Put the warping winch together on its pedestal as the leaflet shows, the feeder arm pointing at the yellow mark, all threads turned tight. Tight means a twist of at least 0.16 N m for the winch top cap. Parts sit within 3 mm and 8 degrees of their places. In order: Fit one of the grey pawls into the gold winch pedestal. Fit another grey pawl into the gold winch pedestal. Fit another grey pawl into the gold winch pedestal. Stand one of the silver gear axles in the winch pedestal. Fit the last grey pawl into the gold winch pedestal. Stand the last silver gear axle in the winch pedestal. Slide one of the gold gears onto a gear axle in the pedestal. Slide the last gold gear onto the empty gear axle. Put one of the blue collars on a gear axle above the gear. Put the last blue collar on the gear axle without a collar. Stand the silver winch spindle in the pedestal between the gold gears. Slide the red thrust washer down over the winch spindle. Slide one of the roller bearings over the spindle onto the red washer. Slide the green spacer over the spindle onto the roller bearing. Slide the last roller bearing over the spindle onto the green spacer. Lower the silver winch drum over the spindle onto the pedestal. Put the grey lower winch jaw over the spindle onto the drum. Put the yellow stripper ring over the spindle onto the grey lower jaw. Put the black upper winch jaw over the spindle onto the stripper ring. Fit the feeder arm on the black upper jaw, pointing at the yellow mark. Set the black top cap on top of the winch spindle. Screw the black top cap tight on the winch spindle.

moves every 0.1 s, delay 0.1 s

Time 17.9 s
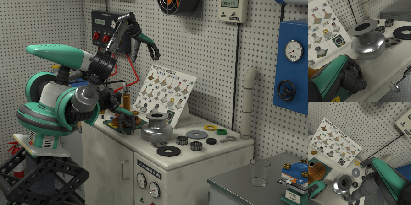C517 R489600754500600499581501558096t515488623i521606624m504606625r487607622l472604602e450589665 L469694758510597476408499460021t515479624i515429625m506456574r490460566l479461560e407631836

Lt500497500i500505500
Lt500497500i500505500
Lt499497500i500505500
Lt499497500i500505500
Lt500496500i500503500
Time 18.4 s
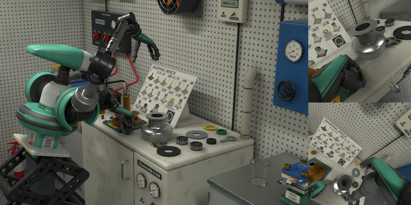C517 R489600754500600499581501558096t515488623i521606624m504606625r487607622l472604602e450589665 L469694758510597476408499460013t515474624i515436626m506456574r490460566l479461560e407631836

Lt501497500i501504499l500500499
Lt501493498i501508497m500500497r500499498l500500498
Lt501490497i502511496r500500497l501500497
Lm500500497r500500497
Lt501488497i502510497m500500497r500500497l501499497
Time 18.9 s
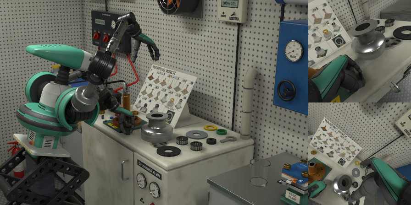C517 R489600754500600499581501558096t515488623i521606624m504606625r487607622l472604602e450589665 L469694758510597476408499460011t515474624i516439625m507456572r490460564l479461558e407631836

Lm500500497r500500497
Lm500500497r500500497l500500498
Lm500500497r500500497l500500498
L500495501
L501487503500501500500m500500497r500499497l500499498
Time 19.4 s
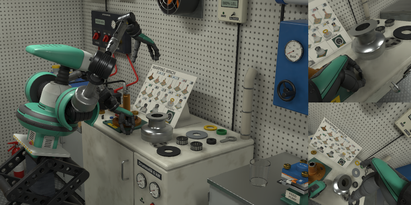C517 R489600754500600499581501558096t515488623i521606624m504606625r487607622l472604602e450589665 L469694758510597476408499460011t516473624i516439625m507456567r490460559l479461554e407631836

L506478509500503502500e491488504
L513471518501507505500m500500497l500499498
L520466528502513508500
L524465538502518512500m500499498r499499499l500499499
L526467545503521512500
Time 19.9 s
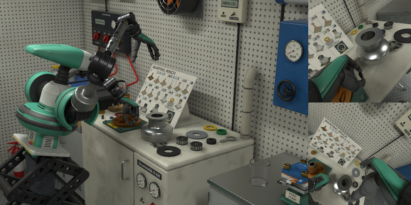C517 R489600754500600499581501558096t515488623i521606624m504606625r487607622l472604602e450588665 L474682766499597477404492472011t516473624i516439625m507456563r490459557l479459551e402627840

L524473550503522511500
L518483550503522508500r500498499
L510491549502521503500
L501501545500519498500e482514517
L491508540496517493500e472519523
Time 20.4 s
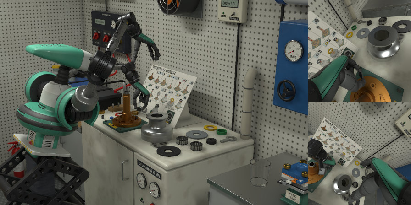C517 R489600754499600499581501558096t515488623i521606624m504606625r487607622l472604602e450588665 L483672790479597485402480506011t516473624i516439625m507455562r490457556l478459551e399630844

L481515533493515490500e460526528
L472519528490513488500e451531528
L470522523491510490500
L477518519494507493500
L486513512497504497500
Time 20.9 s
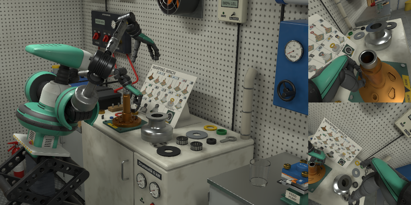C517 R489600754500600499581501558096t515488623i521606624m504606625r487607622l472604602e450588665 L473681805491597477404498529011t516473624i516439625m507455562r490457556l478459551e379642856

L494506506
hold
L500499500500500501500
hold
hold
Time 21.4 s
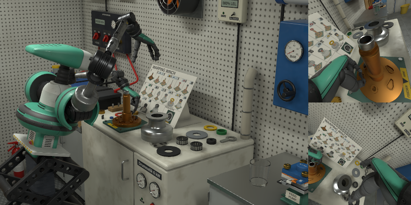C517 R489600754500600499581501558096t515488623i521606624m504606625r487607622l472604602e450588665 L470683808491596475405500532011t516473624i516439625m507455562r490457556l478459551e373646858

L500500500
L501502499501501500500
L501504499
L501504499501501500500
L501504499501500500500
L501504499501500500500
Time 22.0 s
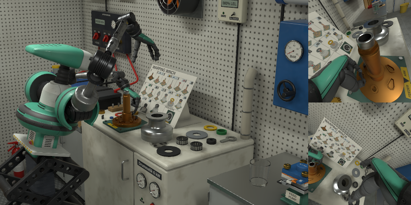C517 R489600754500600499581501558096t515488623i521606624m504606625r487607622l472604602e450588665 L471685808491597476406499533011t516473624i516439625m507455562r490457556l478459551e374646858

L500504499
L500504500
L500504500t502489497i501510497
L500504500
L500504500
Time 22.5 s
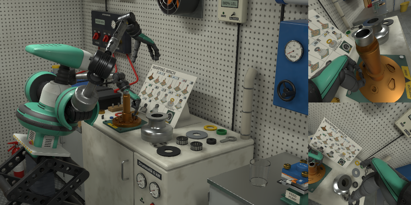C517 R489600754500600499581501558096t515488623i521606624m504606625r487607622l472604602e450588665 L471687807491597477405499533011t516473624i516439625m507455562r490457556l478459551e375647858

hold
hold
hold
Lt500495499i500505499
Lt500501500i500501500
Li500499500
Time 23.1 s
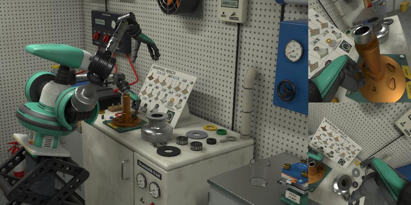C517 R489600754500600499581501558096t515488623i521606624m504606625r487607622l472604602e450588665 L471688807491597477405499533012t517473624i515438625m507455562r490457556l478459551e375647858

Lt500501500i500498500
Lt500502500i500498500
Lt500503500i500497500
Lt500504500i500497500
Lt500502500i500494500m500501505r500501502l501502502
Lt499500500m500502507r500502506l500502505
Lm500501509r500502504l500502505
